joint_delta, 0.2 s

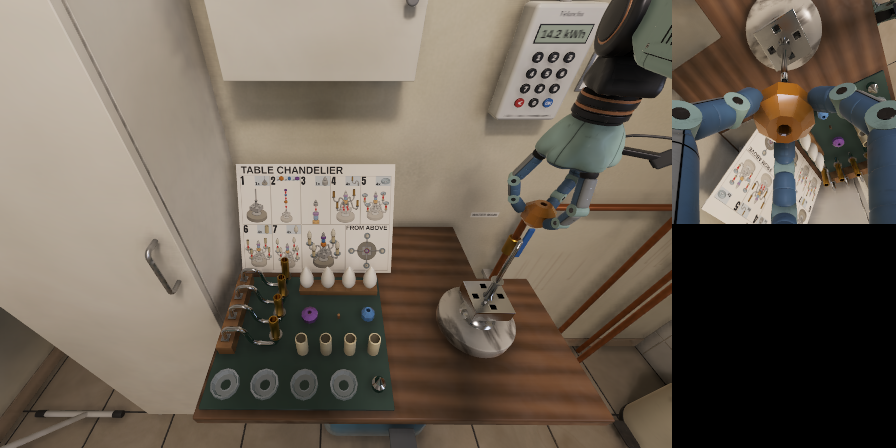R joints 18 4 78 3 88 -137, 420 -121 353, 0 0 -100, -50 87 0, 38, tips 0 -26 146, 24 14 146, -23 14 146. Torso joints 220. Base. Head 0 41. Camera 60 210 636, 75 0 -66, 0 -100 0

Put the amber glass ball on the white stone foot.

R498495538501462500485t500515494i481489491m520489491 B500500500
